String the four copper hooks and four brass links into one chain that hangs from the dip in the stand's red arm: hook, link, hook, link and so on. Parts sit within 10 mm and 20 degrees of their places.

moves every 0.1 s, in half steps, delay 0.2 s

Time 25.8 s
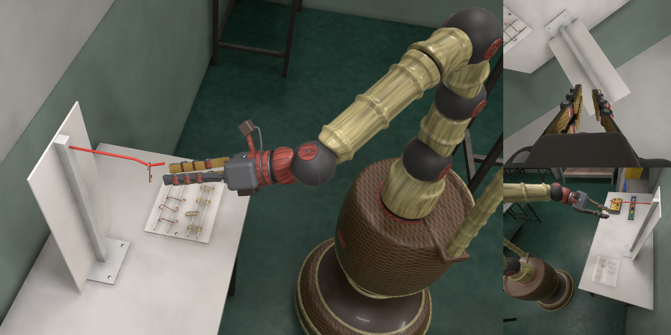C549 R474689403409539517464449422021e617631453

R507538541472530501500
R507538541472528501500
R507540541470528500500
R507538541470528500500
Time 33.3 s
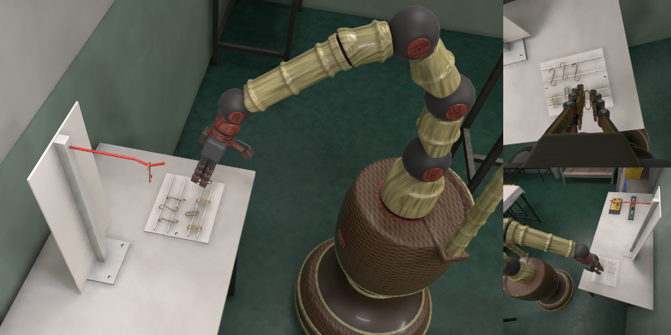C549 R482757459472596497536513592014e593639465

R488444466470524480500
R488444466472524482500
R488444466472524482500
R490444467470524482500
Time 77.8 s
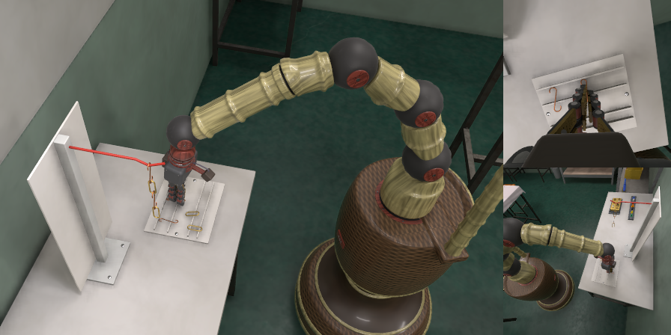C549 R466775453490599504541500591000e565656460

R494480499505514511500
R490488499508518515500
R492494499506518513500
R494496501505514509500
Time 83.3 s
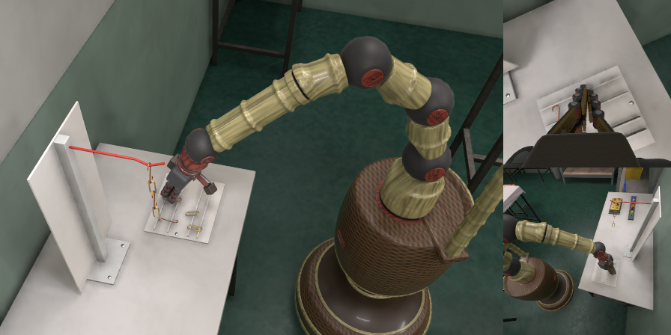C549 R460775456465592516553505585000e571654458

R502462498502496500500
R504458497506492499500
R505458491514486498500
R506464485519482496500
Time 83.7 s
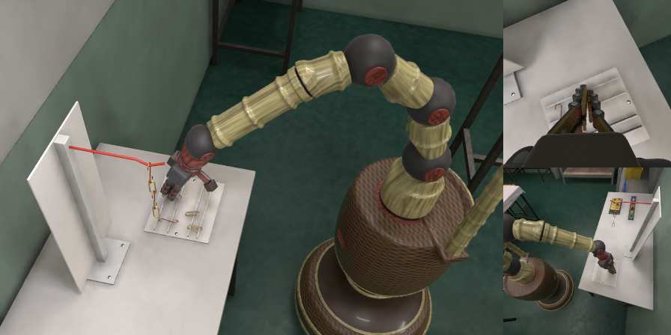C549 R460771455465592516552505586000e573652458

R507472479525476495500
R509474477527472495500
R511478477529470495500
R509476477529470495500
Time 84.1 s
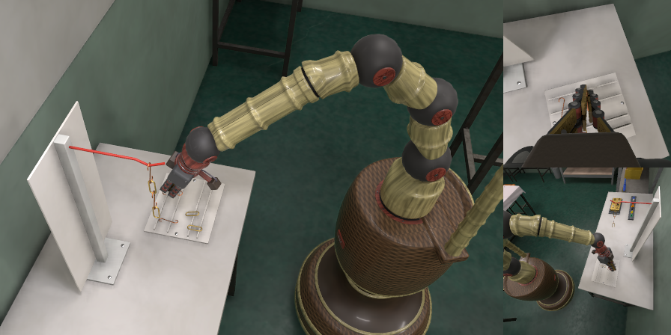C549 R461765452465591524539491592000e575650455

R509476477529472495500
R509476475529472493500
R509478477529470493500
R509478477529470495500
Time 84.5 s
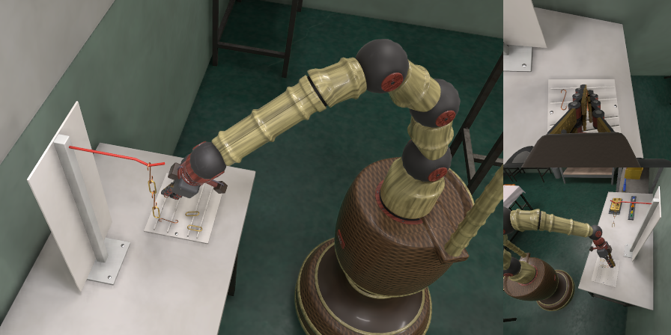C549 R463760447462586534519471594000e577650450

R511476477529470495500
R511476477529470495500
R509478477529470493500
R509478477529472493500
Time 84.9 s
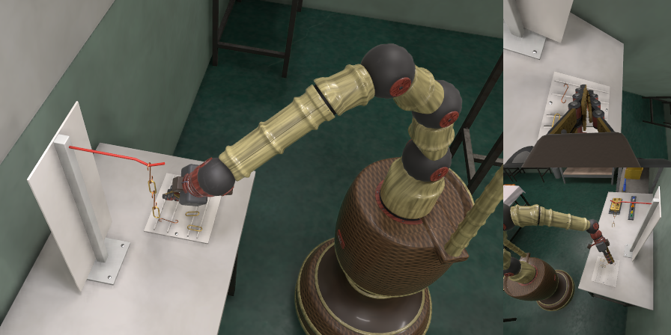C549 R464756442457580543498452588000e580649446

R509476475529472495500
R509476475529470495500
R509476477529470495500
R509476477529470495500
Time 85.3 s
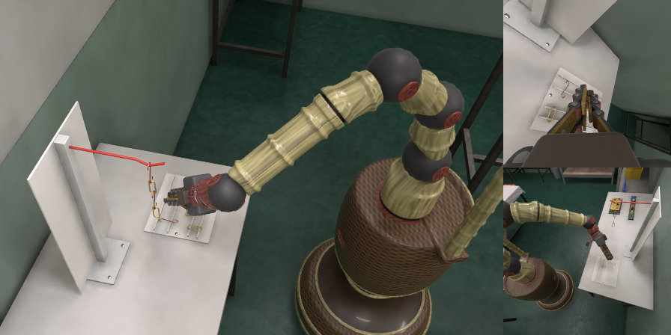C549 R466752436451572549479436574000e582649442

R509476477529470495500
R509476475529470495500
R509478475529472493500
R509478475529472493500
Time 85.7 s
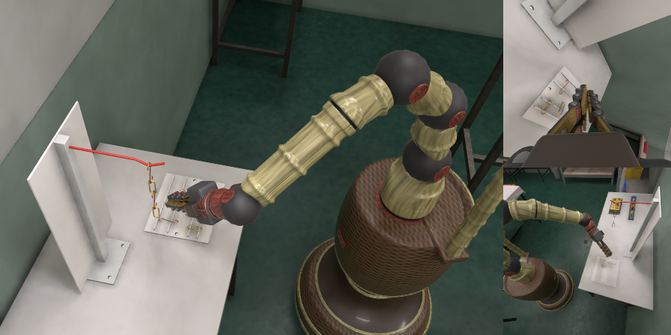C549 R467748431442564551462424553000e585648440

R509476477529470495500
R509476477529470495500
R509476477529470495500
R509478475529470495500
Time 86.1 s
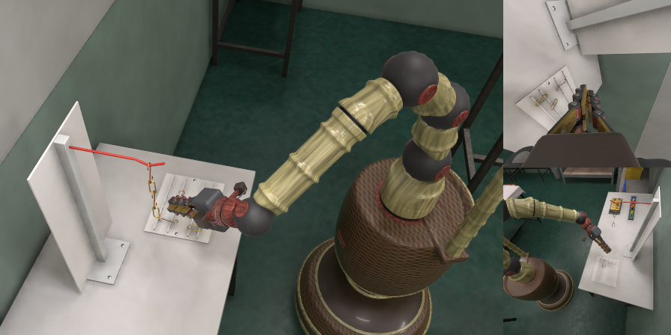C549 R469744426434556551451417527000e588647438

R509478475529470495500
R509476475529472495500
R509476475529470493500
R509478475529470493500
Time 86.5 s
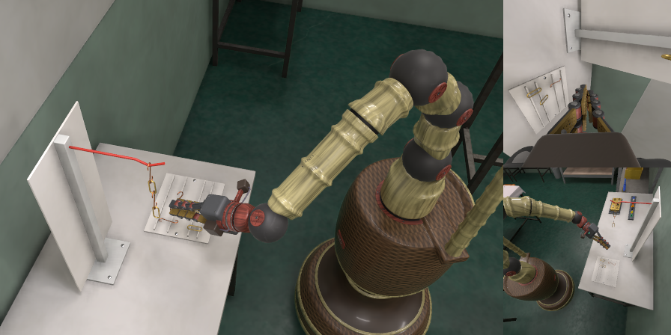C549 R470740420426548547445417499000e592646437

R511478477529470495500
R511476475529472495500
R509476475529470495500
R507476475527470493500
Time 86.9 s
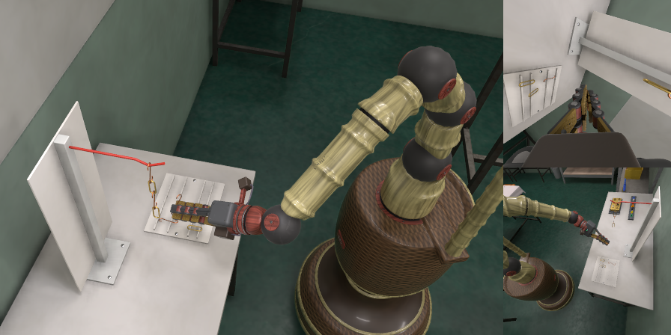C549 R472736415419543540445422471000e596644438

R507478477527470493500
R505476478529470495500
R500478480529470495500
R494476481529470495500
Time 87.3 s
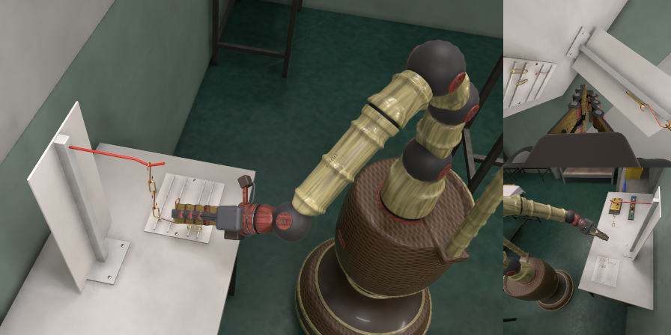C549 R473732409413540530450433445000e600641440

R486476482529470495500
R482478484529470495500
R479480487527472495500
R481480488525474495500
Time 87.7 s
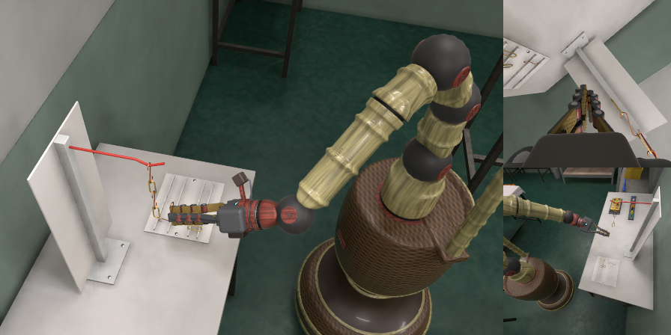C549 R471728405409537519462448423000e602640442

R487482492521480496500
R493486495512486497500
R498492500506492499500
hold
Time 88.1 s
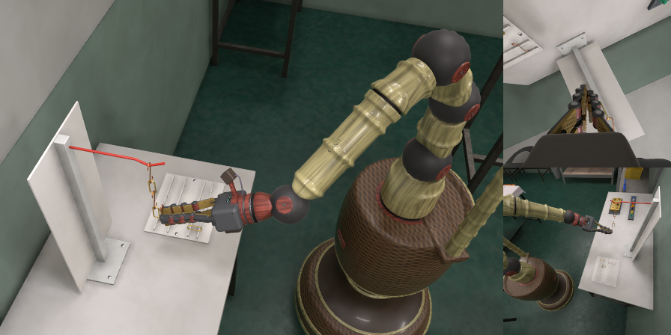C549 R467725403408538511474463411000e602638444

R502496502
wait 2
R500496500
R500496498
R499494496
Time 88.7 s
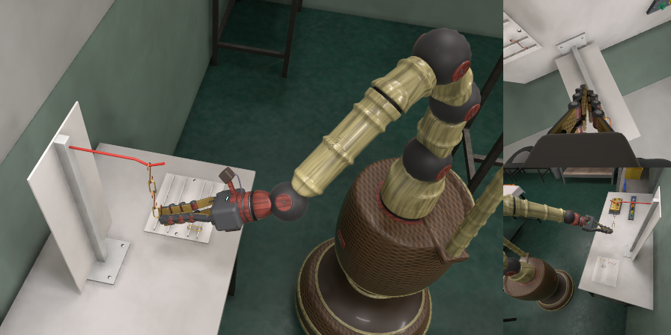C549 R467724402408538509476464410000e603638445

R499494494
R497494492
R499496492
R499496492
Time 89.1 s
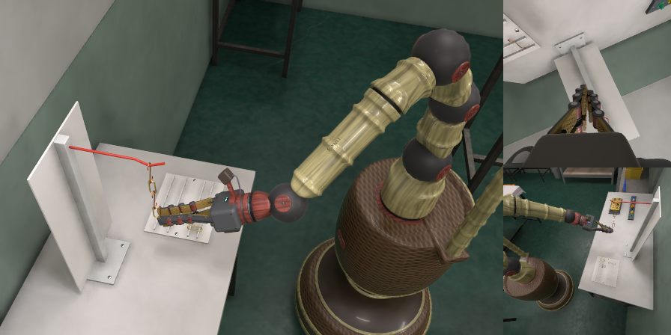C549 R466724401408538509476464410000e602638444

R499494492
R499496492
R501500494
R500506496
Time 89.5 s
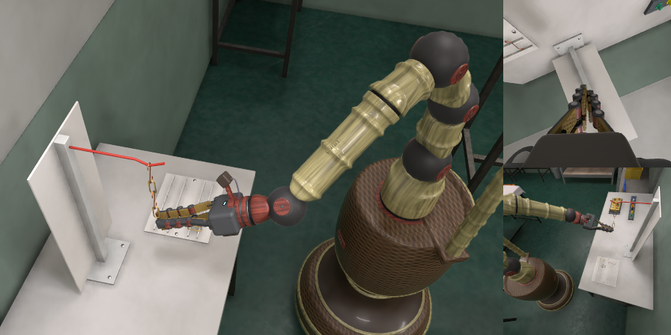C549 R466724399408538509476464410000e601639443

R500508498
R500508500
R502506502
R502504502
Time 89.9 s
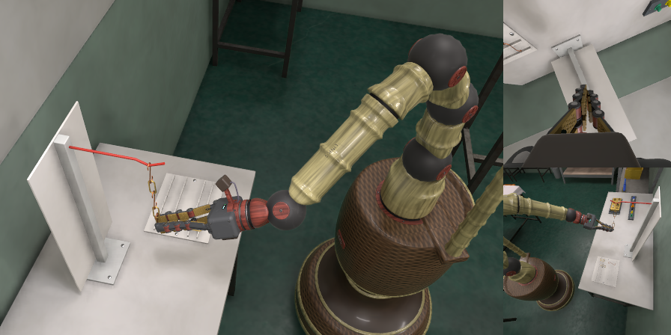C549 R465725397408538509476464410000e600639442

R501502504
R502502502
hold
R504500502
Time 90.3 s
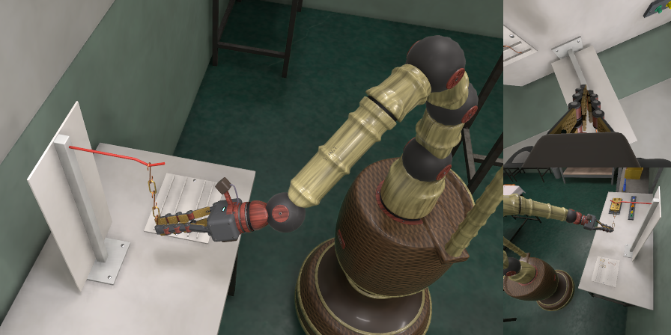C549 R465727397408538509476464410000e600640441

R501502504
R502496502
hold
hold
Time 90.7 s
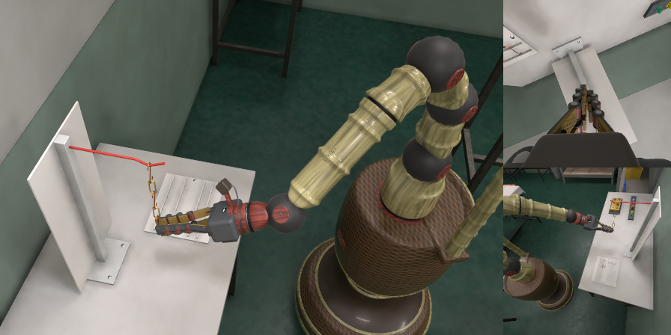C549 R465728397408538509476464410000e599640441

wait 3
R501496504500500500510
R501496504500500500504
hold
hold
